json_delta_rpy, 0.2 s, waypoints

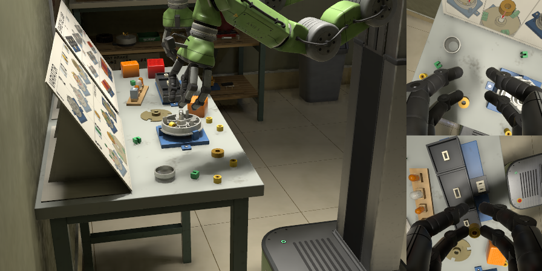R 510 -135 135, -2 -7 -100, -97 23 0, 13, tips 18 -14 147, 18 14 147, -18 15 147, -18 -15 147. L 571 310 151, 32 11 -94, 32 -95 0, 30, tips 18 23 147, 18 -23 147, -18 -23 147, -18 23 147. Base. Camera 761 1531 605, -17 -90 -40, -98 19 -1

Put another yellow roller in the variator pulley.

{"right": {"position": {"x": 0.0, "y": -0.1, "z": 0.0}, "thumb": {"thumb_x": 0.0, "thumb_y": -0.5, "thumb_z": 0.0}, "index": {"index_x": 0.0, "index_y": -0.1, "index_z": 0.0}, "middle": {"middle_x": 0.0, "middle_y": -7.9, "middle_z": -2.5}, "ring": {"ring_x": 0.0, "ring_y": 6.9, "ring_z": -2.5}}, "left": {"position": {"x": -0.1, "y": -0.1, "z": 0.0}, "thumb": {"thumb_x": 0.0, "thumb_y": -0.2, "thumb_z": -0.6}, "index": {"index_x": 0.0, "index_y": -0.3, "index_z": 0.1}, "middle": {"middle_x": 0.0, "middle_y": -0.3, "middle_z": 0.1}, "ring": {"ring_x": 0.0, "ring_y": 0.3, "ring_z": 0.1}}, "base": {"forward": 0.0, "left": 4.3, "turn_left": -0.1}}
